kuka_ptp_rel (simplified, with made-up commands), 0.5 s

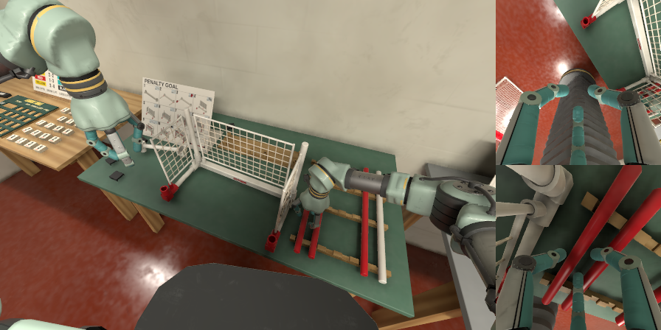R joints 71 28 -100 83 -129 82 -39, 516 -153 42, 0 0 -100, -25 -97 0, 44, tips 0 -30 146, 26 15 146, -26 15 147. L joints 109 64 -89 116 -119 128 -11, 403 329 398, 0 -1 -100, 94 -34 0, 35, tips 0 26 146, 22 -13 147, -23 -13 146. Torso joints 409. Base. Head 8 46. Camera 106 12 715, 68 9 -72, 14 -99 0

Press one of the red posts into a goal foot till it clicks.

R: PTP_REL {A1 -0.43, A2 -0.08, A3 -0.03, A4 -0.68, A5 0.04, A6 -0.54, A7 -0.27}
R: GRIP(43.8)
L: GRIP(36.0)
